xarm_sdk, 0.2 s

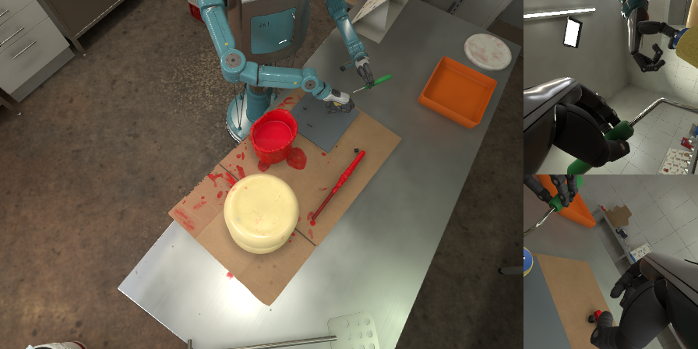R 565 138 152, 29 18 -94, 42 86 30, 13, tips 17 27 106, 17 67 108, 6 43 74. L 471 326 150, 96 5 -27, -26 46 -85, 16, tips 16 -29 124, 22 -59 125, 4 -60 125. Base. Camera 1071 -425 1160, -33 15 -93, 34 94 4
right.set_servo_cartesian([564.7, 138.3, 152.0, 162.4, 10.0, 150.5])
right.set_gripper_position(112)
right.move_thumb(17.1, 27.3, 106.4)
right.move_index(17.3, 66.7, 107.6)
right.move_middle(5.8, 43.2, 74.0)
left.set_servo_cartesian([471.0, 325.8, 150.1, -107.5, 27.0, -95.3])
left.set_gripper_position(142)
left.move_thumb(15.7, -28.7, 124.3)
left.move_index(22.0, -59.2, 125.0)
left.move_middle(4.4, -60.2, 125.2)
base.move(0.0, 0.0, 0.0)

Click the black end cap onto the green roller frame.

right.set_servo_cartesian([573.3, 138.7, 152.4, 163.5, 13.3, 153.7])
right.set_gripper_position(117)
right.move_thumb(17.1, 26.6, 107.2)
right.move_index(17.0, 66.7, 107.5)
right.move_middle(5.7, 43.3, 74.0)
left.set_servo_cartesian([460.4, 330.3, 143.5, -107.3, 26.9, -92.4])
left.set_gripper_position(10)
left.move_thumb(18.7, -51.5, 116.4)
left.move_index(21.0, -46.7, 120.0)
left.move_middle(4.4, -52.9, 122.7)
base.move(-0.1, 0.0, 0.0)
